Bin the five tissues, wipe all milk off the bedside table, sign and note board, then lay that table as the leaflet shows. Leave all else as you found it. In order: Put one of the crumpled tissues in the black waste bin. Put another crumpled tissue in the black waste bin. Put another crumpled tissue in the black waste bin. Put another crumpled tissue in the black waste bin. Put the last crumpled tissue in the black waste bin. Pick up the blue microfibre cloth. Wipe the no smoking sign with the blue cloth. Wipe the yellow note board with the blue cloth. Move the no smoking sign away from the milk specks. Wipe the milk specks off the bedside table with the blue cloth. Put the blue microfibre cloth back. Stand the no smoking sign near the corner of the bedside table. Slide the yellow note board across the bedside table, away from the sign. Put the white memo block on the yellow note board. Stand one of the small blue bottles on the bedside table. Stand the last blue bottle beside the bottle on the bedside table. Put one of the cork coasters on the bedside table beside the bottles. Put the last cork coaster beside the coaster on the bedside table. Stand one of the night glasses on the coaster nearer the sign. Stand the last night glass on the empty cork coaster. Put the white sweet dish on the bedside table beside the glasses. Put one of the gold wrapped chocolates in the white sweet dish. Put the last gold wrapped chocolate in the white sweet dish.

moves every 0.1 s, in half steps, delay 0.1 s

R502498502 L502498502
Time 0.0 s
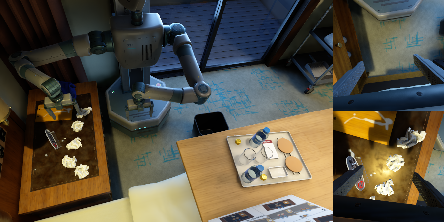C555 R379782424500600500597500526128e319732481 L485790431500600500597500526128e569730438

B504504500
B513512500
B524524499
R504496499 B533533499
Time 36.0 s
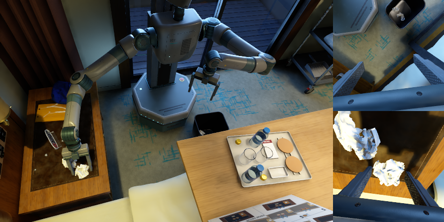C555 R408815352511590457596500526062e399750466 L575752451497600492592500460128e658704475

R502498502500500500490
R502496502500500500490
R502496502500500500490
R500496502500500500490
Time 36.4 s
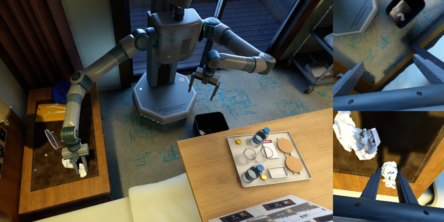C555 R408815352512590458596500526043e399750465 L575752451497600492592500460128e658704475

R500496502500500500490
R500496502500500500490
R502496502500500500490
R502498502500500502490
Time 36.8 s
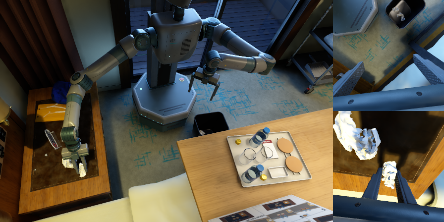C555 R408815352512590458596500526023e399750465 L575752451497600492592500460128e658704475

R502498502500500502490
R500498502498500500490
R500496502498500500494
R500496502500500500494
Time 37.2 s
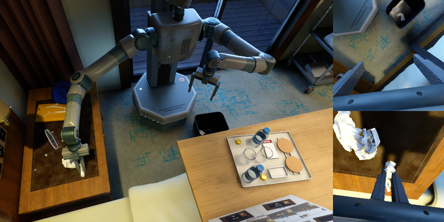C555 R408816352511590457596500526004e399750466 L575752451497600492592500460128e658704475

hold
R502496500500500500495
hold
hold
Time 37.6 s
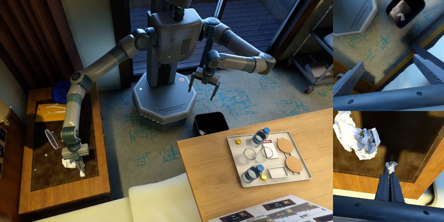C555 R408815352511590457596500526003e399750465 L575752451497600492592500460128e658704475

hold
R499470504
R501444508
R517418519500496500500
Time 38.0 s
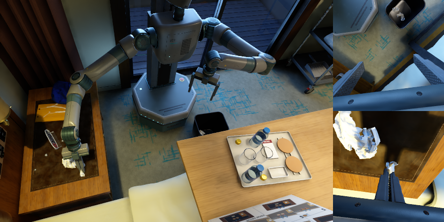C555 R408812352511590457597501526003e398748466 L575752451497600492592500460128e658704475

R541416534500488500500
R578448554500478500500
R611490572500470500500
R636522583500464498500
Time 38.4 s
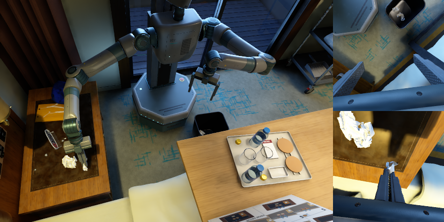C555 R416802357514590458594501534003e394742469 L575752451497600492592500460128e658704475

R643532586500462498500
R645536587500460498500
R645538589500460498500
R645538589500460498500
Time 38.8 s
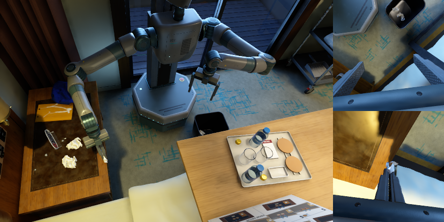C555 R444809373524590462583502556002e391742474 L575752451497600492592500460128e658704475

R645536589500462498500
R645536587500462498500
R643536586500462498500
R643536588500460498500
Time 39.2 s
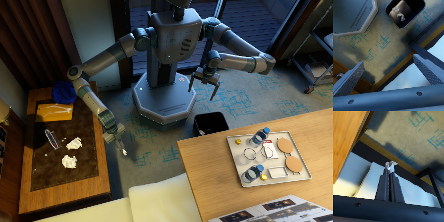C555 R469815387532590469568501573002e394751474 L575752451497600492592500460128e658704475

R643536588500462498500
R641536588500462498500
R643536588500462498500
R641534588500462498500
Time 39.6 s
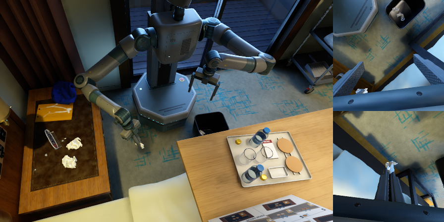C555 R494822401539589477550501586002e403763471 L575752451497600492592500460128e658704475

R641534588500462500500
R641534588500462500500
R641536588500462500500
R639536588500462498500
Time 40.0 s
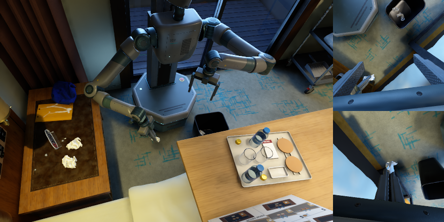C555 R519829415543589486530501596002e416777466 L575752451497600492592500460128e658704475

R639536588500462498500
R639534588500462498500e611570483
R638536590500462500500e618566486
R639536588500462500500e622560487
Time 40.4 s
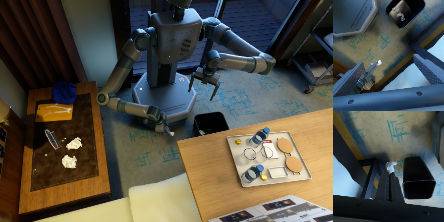C555 R543835429546589496507500600002e435789463 L575752451497600492592500460128e658704475

R638536590500462500500e624552489
R639534588500462498500
R637534589500462498500
R637536587500462498500
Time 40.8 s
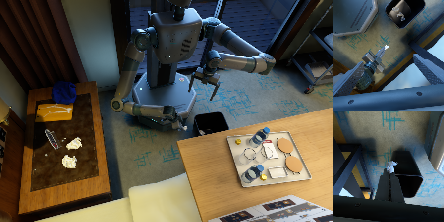C555 R567842444545589507485500599002e456797460 L575752451497600492592500460128e658704475

R637536587500462500500
R637536587500462500500
R637534587498462500500
R635534589498462498500
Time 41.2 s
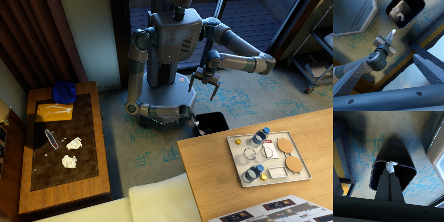C555 R591848458542589518462499593002e480801460 L575752451497600492592500460128e658704475

R633536587498464498500
R625548583500466498500
R617560576500470498500
R592578563500476500500
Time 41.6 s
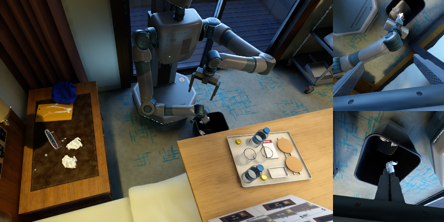C555 R614857472538588527444500583002e504800463 L575752451496600492592500460128e658704475

R569586547498484500500
R541582530
R523568518498498498540
R509544508500500498540
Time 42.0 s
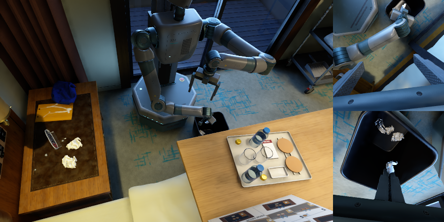C555 R624871478536589529438500578019e516801469 L575752451496600492592500460128e658704475

R502522502500502498540
R500504500500502500540
R500498500500500500540
hold
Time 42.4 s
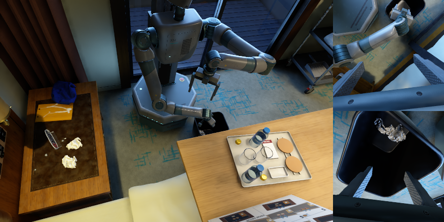C555 R625873478537588529438500579099e517801470 L575752451496600492592500460128e658704475

hold
hold
hold
hold
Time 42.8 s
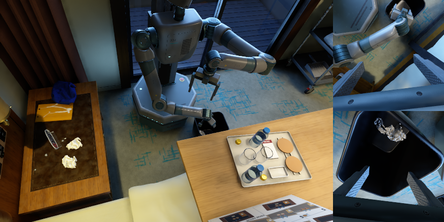C555 R625873478536588529438500578099e517801470 L575752451496600492592500460128e658704475

R498498502
hold
hold
R498498500
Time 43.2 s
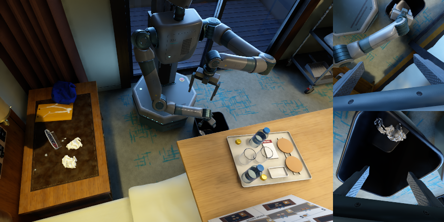C555 R624873478536588529438500578099e517801470 L575752451496600492592500460128e658704475

hold
hold
R495472495
R485444491498502500500
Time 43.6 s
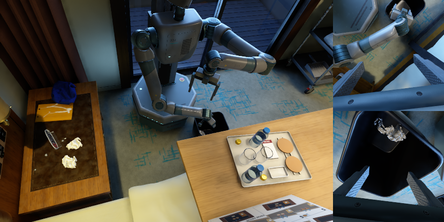C555 R624873478536588529438500578099e516801470 L575752451496600492592500460128e658704475

R467414480498504500500
R444400472498508502503
R414404460499512504500
R387416451499518506500e393502461
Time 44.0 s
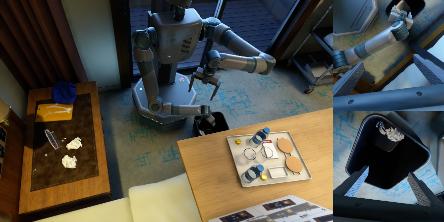C555 R616857474537589526441501581102e506800463 L575752451496600492592500460128e658704475

R364436443499524508500e376504468
R352448439497526508500e366502476
R348458439496528509500
R346460440496528509503
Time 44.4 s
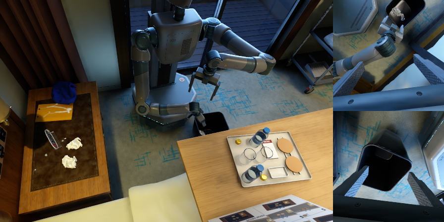C555 R592847464537591519454500589102e484801459 L575752451496600492592500460128e658704475

R346460440496528509500
R344460440496528509505
R344460438498528510500
R346460438498528510500
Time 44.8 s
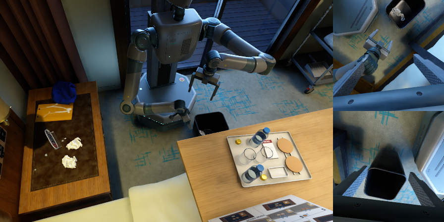C555 R565840455535593511470500595107e460796458 L575752451496600492592500460128e658704475

R346460440498528510500
R346460440498528510503
R346460440498528510500
R346460440500526510500
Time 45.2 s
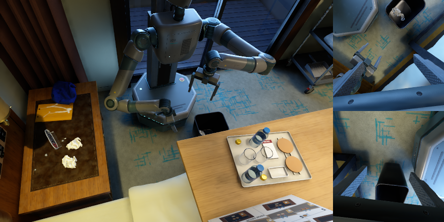C555 R538834445531595504486500599110e436786459 L575752451496600492592500460128e658704475

R348458443500526510500e377420517
R348458443500528510500
R348458443500528510500
R346458440500528510500
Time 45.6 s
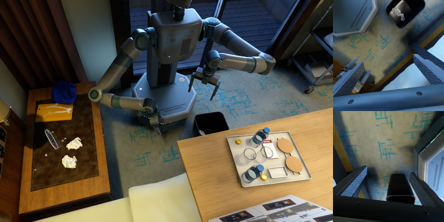C555 R512827435526596500503499600110e414771463 L575752451496600492592500460128e658704475

R348458441500528510500
R348458443500528510500
R348456443500528510500
R346456442502528511500
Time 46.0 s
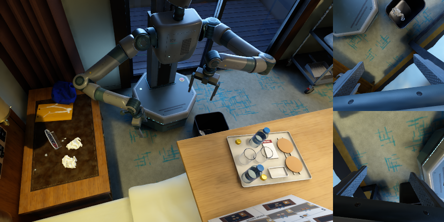C555 R485820426521598496520499598110e397750469 L575752451497600492592500460128e658704475

R345456444502528511500
R345456444502528511500
R348456443502528511500
R348456443502528511500
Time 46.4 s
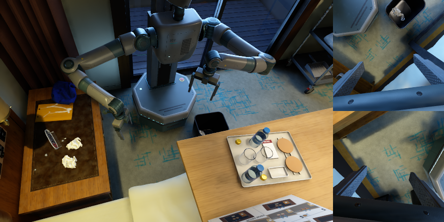C555 R458813417514599496536499593110e387726475 L575752451497600492592500460128e658704475

R347456445503528509500
R345456444503528509500
R345456444503528509500
R347456445505528509500
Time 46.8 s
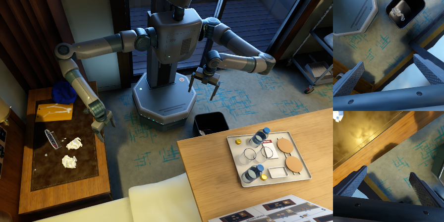C555 R431806407509600496551499586110e384707478 L575752451497600492592500460128e658704475

R347456445505528509500
R349456447504528511500
R355458450504526511500
R366462454505524509500
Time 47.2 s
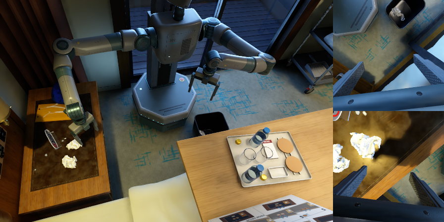C555 R405799398504600498564499576110e384704479 L575752451497600492592500460128e658704475

R393470463503520507500
R421478474503516507500
R455488488
R480494497
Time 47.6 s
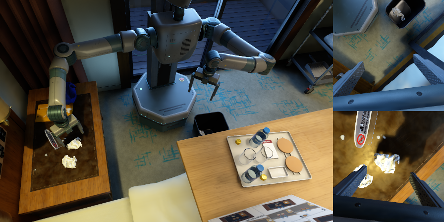C555 R389794393501600500572499569110e385711477 L575752451497600492592500460128e658704475

hold
hold
hold
hold
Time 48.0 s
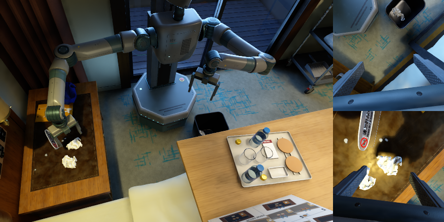C555 R388794393500600500572500569110e385712477 L575752451497600492592500460128e658704475

hold
R503496505
hold
hold
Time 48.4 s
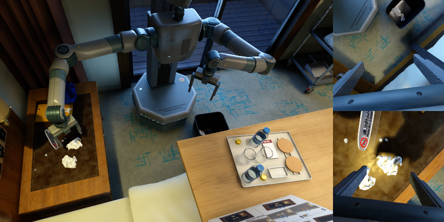C555 R389794393500600500572500569110e385711477 L575752451497600492592500460128e658704475

hold
hold
R502518502
R502540502498500500493
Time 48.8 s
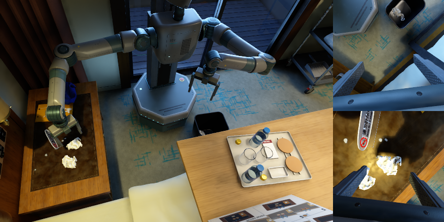C555 R389795393500600500572500569110e385712477 L575752451497600492592500460128e658704475

R501566504
R501578504
R501576504500500500500
R502568502
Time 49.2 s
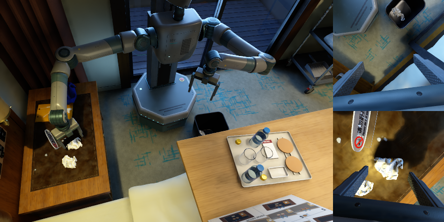C555 R389808393500600500572500569103e385718476 L575752451497600492592500460128e658704475

R502554502
R502544502
R502528502
hold
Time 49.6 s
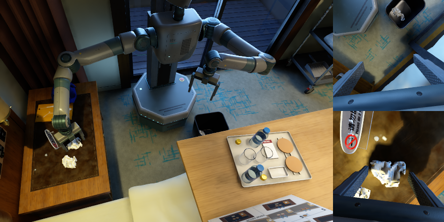C555 R389816393500600500572500569103e386724475 L575752451497600492592500460128e658704475

hold
R500496502500500500460
R500496502500500500460
R500496502500500500460
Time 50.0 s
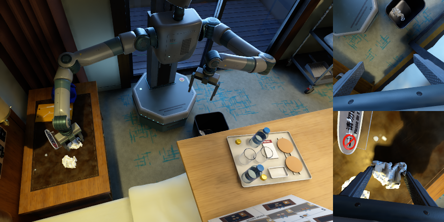C555 R389817393500600500572500569063e386724475 L575752451497600492592500460128e658704475

R502498502500500500490
R502498502500500500490
R502498502500500500490
R500496502500500500490
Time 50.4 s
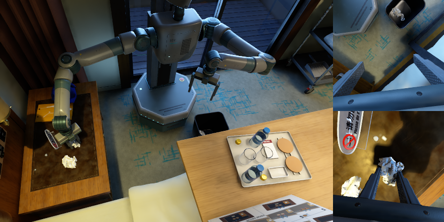C555 R389817393500600500572500569043e386725475 L575752451497600492592500460128e658704475

R500496502500500500490
R500496502500500500490
R502496502498500500490
R502496502498500500490
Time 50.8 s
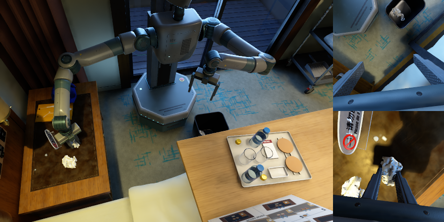C555 R389817393500600500572500569023e387725475 L575752451497600492592500460128e658704475

R500496502500500500490
R500498502500500500490
R500498502500500500493
R502498502500500500494
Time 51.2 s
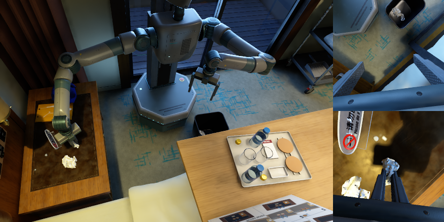C555 R389817393501600500572500569003e386724475 L575752451497600492592500460128e658704475

R502496502500500500495
hold
hold
hold
